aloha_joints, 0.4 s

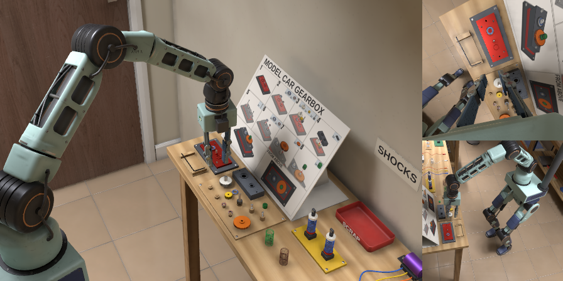R joints -19 48 -22 82 20 54 103, 609 49 71, 1 0 -100, 93 -37 0, 34. Torso joints 362. Base. Camera -190 -873 1104, 50 60 -62, 76 -65 -1
[-0.330, 0.830, -0.386, 1.433, 0.356, 0.941, 1.796, 0.25, 0.362, 0.000, 0.000, 0.000]

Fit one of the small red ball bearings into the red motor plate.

[-0.242, 0.722, -0.407, 1.649, 0.353, 0.848, 1.671, 0.25, 0.362, 0.000, 0.000, 0.000]
